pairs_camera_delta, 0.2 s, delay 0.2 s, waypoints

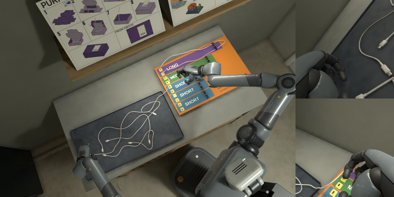R 211 -112 1414, -33 58 75, -66 -71 26, 13, tips 17 26 108, 26 67 109, 6 44 75, -13 40 66. L -369 335 1450, -8 32 95, 20 93 -29, 10, tips 17 -28 107, 26 -65 109, 6 -44 75, -13 -40 67. Base. Camera 1508, -5 -29 -96

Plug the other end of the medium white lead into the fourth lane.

R: position x=-1 y=+0 z=+0 rotation rx=+0.3 ry=+0.1 rz=-0.4 grip=+1 thumb thumb_x=+0 thumb_y=+0 thumb_z=+1 index index_x=+0 index_y=+1 index_z=+0 middle middle_x=+0 middle_y=+0 middle_z=+0 ring ring_x=+0 ring_y=+0 ring_z=+1 | L: position x=+1 y=+9 z=+13 rotation rx=+0.1 ry=+0.2 rz=-0.2 grip=-1 thumb thumb_x=+0 thumb_y=+0 thumb_z=+0 index index_x=+0 index_y=+0 index_z=+0 middle middle_x=+0 middle_y=+0 middle_z=+0 ring ring_x=+0 ring_y=+0 ring_z=-1 | base forward=+0 left=+0 turn_left=+0.1
